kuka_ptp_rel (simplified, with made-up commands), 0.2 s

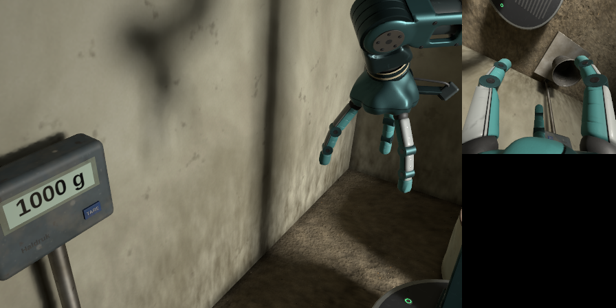R joints 48 11 77 -31 -113 -54, 249 -265 832, 0 0 -100, 100 0 0, 125, tips 0 -63 160, 65 37 157, -65 37 157. Torso joints 805. Camera 875 -83 1187, -69 -52 -50, -60 80 0

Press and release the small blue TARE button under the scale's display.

GRIP(31.2)
SET_thumb({thumb_x 0.0, thumb_y 55.4, thumb_z -19.3})
SET_index({index_x -27.1, index_y -15.5, index_z 1.0})
SET_middle({middle_x 27.1, middle_y -15.5, middle_z 1.0})
